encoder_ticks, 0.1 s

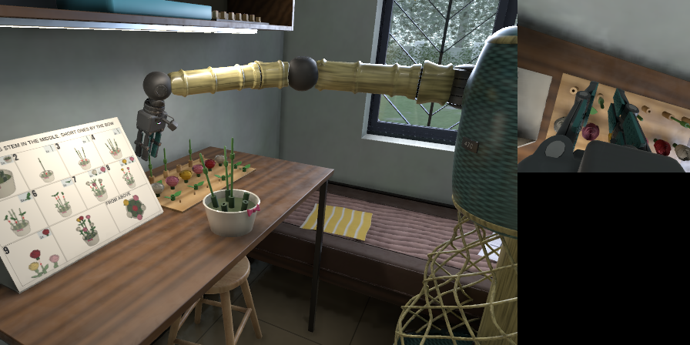R joints 92 29 81 47 -99 -76 55, 1067 -380 122, 25 -19 -95, -57 -82 2, 30. Torso joints 612. Camera 839 855 493, -11 -93 -34, -99 11 2
3099,2382,2972,2587,922,1188,2673,30,612

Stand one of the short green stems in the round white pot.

3079,2374,2992,2566,906,1193,2662,30,614
